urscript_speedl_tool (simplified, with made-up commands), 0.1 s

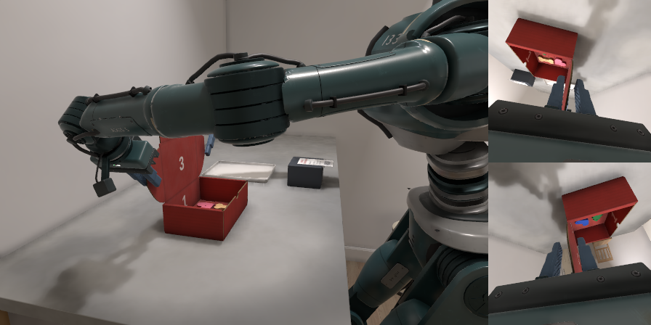R -125 220 928, -15 71 -69, 96 -5 -26, 28. L -200 218 650, 25 70 66, -95 5 31, 19. Base. Camera 362, 0 27 96, 100 0 0

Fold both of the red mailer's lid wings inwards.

right: speedl(in_tool([0.000, 0.000, 0.000, 0.00, 0.00, 0.00]), a=5)
right: rq_move(200)
left: speedl(in_tool([0.003, 0.001, 0.007, 0.00, 0.00, 0.00]), a=5)
left: rq_move(223)
set_base([0.000, 0.000, 0.00])
